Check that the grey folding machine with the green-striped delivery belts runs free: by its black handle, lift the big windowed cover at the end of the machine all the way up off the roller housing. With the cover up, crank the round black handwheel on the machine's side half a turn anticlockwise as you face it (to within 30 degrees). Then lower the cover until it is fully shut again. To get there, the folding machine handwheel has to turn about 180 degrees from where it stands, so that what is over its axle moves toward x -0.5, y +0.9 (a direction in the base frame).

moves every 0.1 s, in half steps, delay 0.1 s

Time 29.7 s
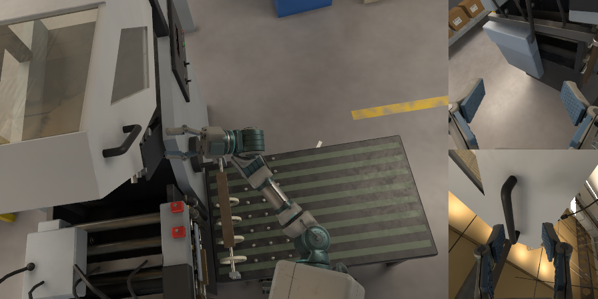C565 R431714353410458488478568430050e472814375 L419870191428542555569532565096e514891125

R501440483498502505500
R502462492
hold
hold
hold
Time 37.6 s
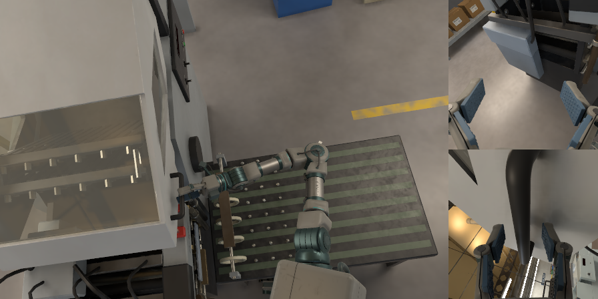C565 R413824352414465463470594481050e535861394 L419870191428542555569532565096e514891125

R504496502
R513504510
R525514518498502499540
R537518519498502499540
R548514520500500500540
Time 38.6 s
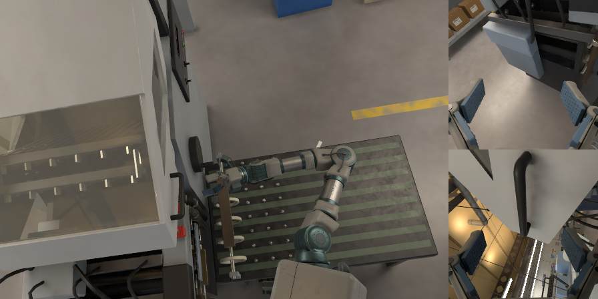C565 R436834363413466465471594481095e563858385 L419870191428542555569532565096e514891125

R554518520e549500470
R541512516e535502476
R528508511e523500484
R517502506e509504491
hold
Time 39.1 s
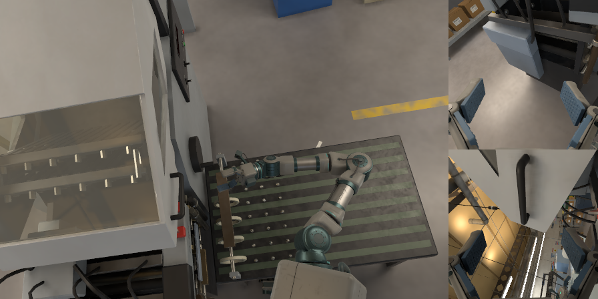C565 R446838367413466464471594481095e573858379 L419870191428542555569532565096e514891125

hold
hold
R503498499
hold
hold
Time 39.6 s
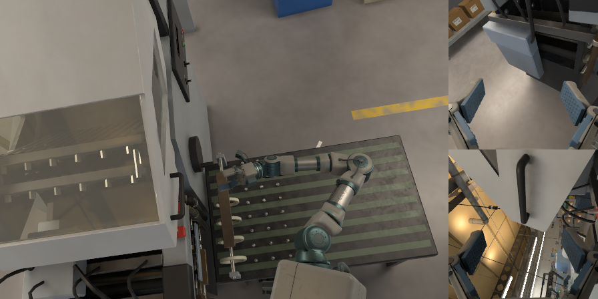C565 R446838367413466464471594480095e573858379 L419870191428542555569532565096e514891125

hold
hold
hold
hold
hold
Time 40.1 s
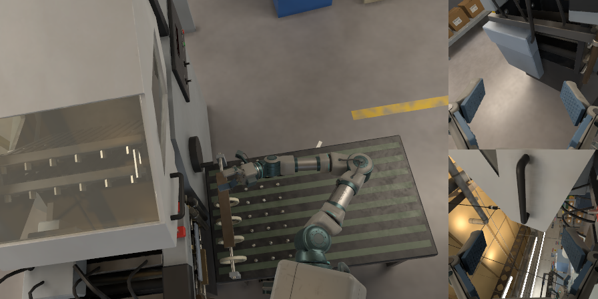C565 R446838367413466464471594480095e573858379 L419870191428542555569532565096e514891125

done
